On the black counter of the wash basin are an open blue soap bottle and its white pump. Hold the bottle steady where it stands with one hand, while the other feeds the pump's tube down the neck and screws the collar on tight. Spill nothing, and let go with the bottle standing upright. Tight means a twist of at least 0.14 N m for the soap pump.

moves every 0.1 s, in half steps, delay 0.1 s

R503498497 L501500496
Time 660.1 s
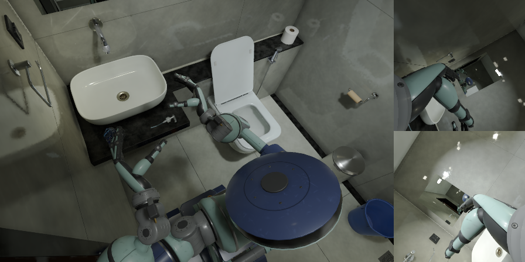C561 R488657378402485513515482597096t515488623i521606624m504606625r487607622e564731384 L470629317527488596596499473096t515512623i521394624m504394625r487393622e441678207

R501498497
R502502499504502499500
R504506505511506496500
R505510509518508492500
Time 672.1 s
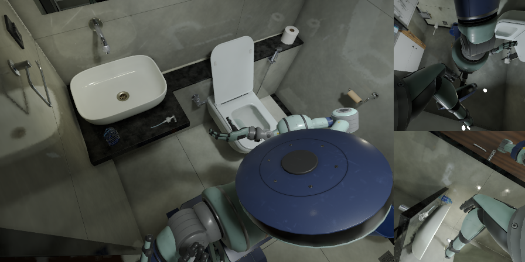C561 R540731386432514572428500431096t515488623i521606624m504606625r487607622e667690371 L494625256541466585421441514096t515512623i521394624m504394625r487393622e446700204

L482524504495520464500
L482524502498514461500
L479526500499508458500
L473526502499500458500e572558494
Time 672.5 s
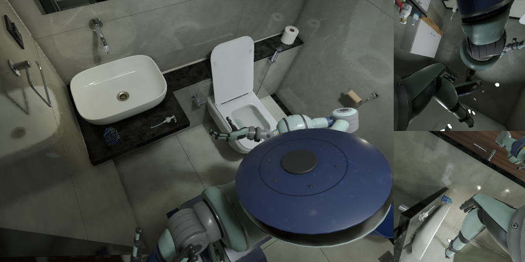C561 R540731386432514572428500431096t515488623i521606624m504606625r487607622e667690371 L490630257541457580410466528096t515512623i521394624m504394625r487393622e456714204

L466526504499496456500e577550492
L462528506496494455500
L458530507493492456500
L457532509491492457500
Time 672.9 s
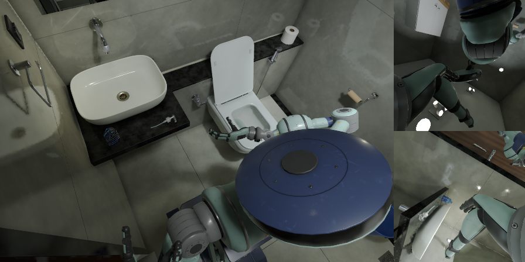C561 R540731386432514572428500431096t515488623i521606624m504606625r487607622e667690371 L481636259522448582403499525096t515512623i521394624m504394625r487393622e475728204

L456534514489492457500
L455540516484492457500
L455546516481494454500
L457556518481494452500
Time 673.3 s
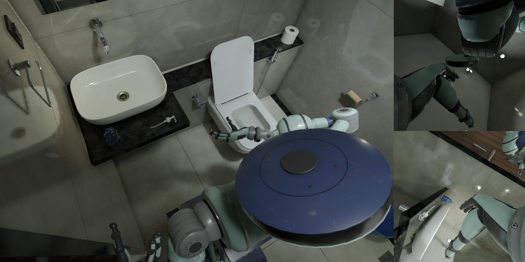C561 R540731386432514572428500431096t515488623i521606624m504606625r487607622e667690371 L470645264500452588407533518096t515512623i521394624m504394625r487393622e494732202

L460566519477492453500
L465576522472490452500
L470586524467488454500
L479596527465490461500
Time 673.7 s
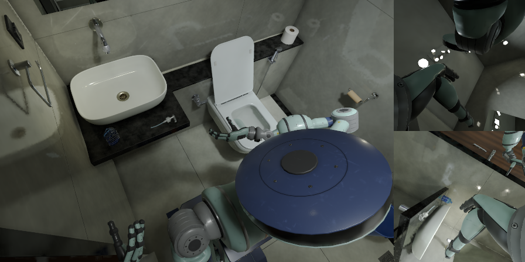C561 R540731386432514572428500431096t515488623i521606624m504606625r487607622e667690371 L461661269480473594425566504096t515512623i521394624m504394625r487393622e513729199

L488602529462494466500
L504604534465502469500
L517600541472510471500
L524592555482514470500
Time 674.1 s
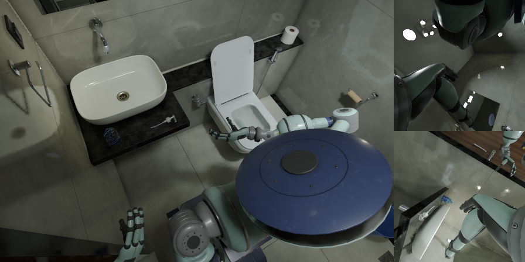C561 R540731386432514572428500431096t515488623i521606624m504606625r487607622e667690371 L460685277476504597444581483096t515512623i521394624m504394625r487393622e527719194

L526584569492516467500
L524572583502512466500e457530509
L517558595506506467500e448546521
L510538606507502477500
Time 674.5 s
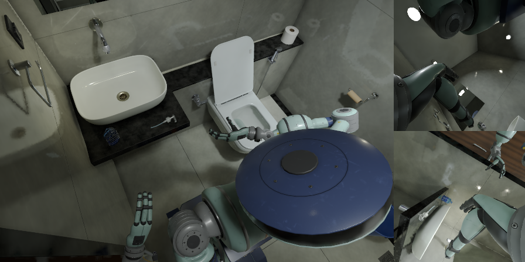C561 R540730386432514572428500431096t515488623i521606624m504606625r487607622e667690371 L465703294487511599465592485096t515512623i521394624m504394625r487393622e526720194

L504518614507498487500
L501504615505496496500e398568549
L501500617504494499500e392564555
L505498616501490502500e404568576
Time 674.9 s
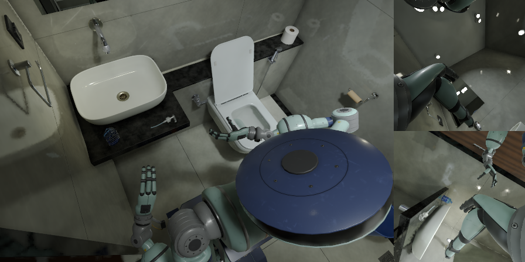C561 R540731386432514572428500431096t515488623i521606624m504606625r487607622e667690371 L466707320487506599473596490096t515512623i521394624m504394625r487393622e515733203

L506496613499490503500e418568593
L505494591499492503500e432552584
L505494563501494502500e446536569
L501496531500496500500e462522546
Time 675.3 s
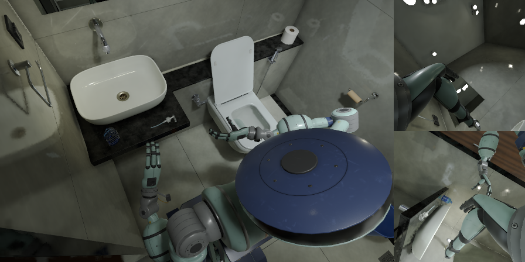C561 R540731387432514572428500431096t515488623i521606624m504606625r487607622e667690371 L467707342480506598473596488096t515512623i521394624m504394625r487393622e502744218

hold
hold
hold
L501498497
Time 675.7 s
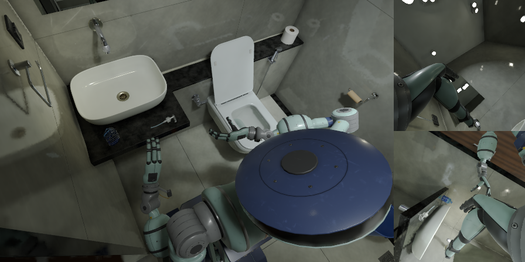C561 R540730386432514572428500431096t515488623i521606624m504606625r487607622e667690371 L467707345479507598473596488096t515512623i521394624m504394625r487393622e500746221

hold
L501498496
hold
L503498495
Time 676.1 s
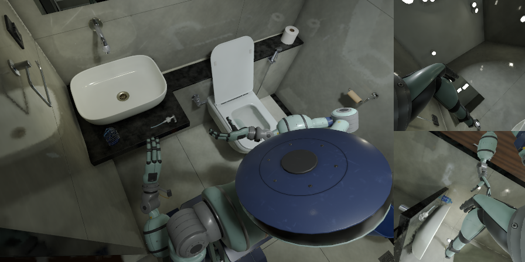C561 R540731386432514572428500431096t515488623i521606624m504606625r487607622e667690371 L467706345479507598473596488096t515512623i521394624m504394625r487393622e500746221

hold
hold
hold
R501502496 L501502497
R501510496e488518510 L501510496e481518519
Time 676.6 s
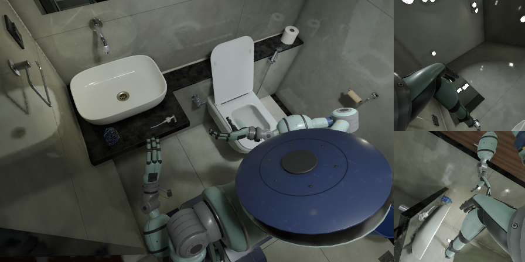C561 R540731386432514572428500431096t515488623i521606624m504606625r487607622e667690371 L467706345479507598473596488096t515512623i521394624m504394625r487393622e500746221

R501522497e488530510 L501522496e478532517
R501534497e488544510 L501536497e476546518
R501542497e488550510 L501544497e481552519
R501550497e488556508 L501552497e487554519
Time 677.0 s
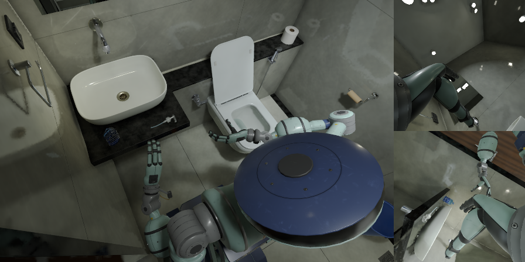C561 R540737386432514572428500431096t515488623i521606624m504606625r487607622e667695371 L467713345479507598473596488096t515512623i521394624m504394625r487393622e501750221

R499548498e488554508 L501548497e485552519
R501542496e488552508 L501542497e481550519
R501536496e490548507 L501538497e478548517
R501540496e488548510 L501540496e480548517
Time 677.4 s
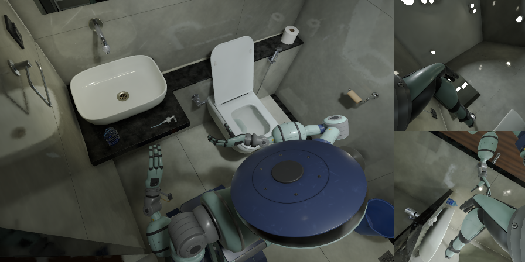C561 R540748386432514572428500431096t515488623i521606624m504606625r487607622e667705371 L467723345479506598473596488096t515512623i521394624m504394625r487393622e502760221

R499540498e488548510 L501540496e482548516
R501540497e490548507 L501540497e482548516
R501536497e490546507 L501536497e480548517
R501538497e490546507 L501538497e480548517
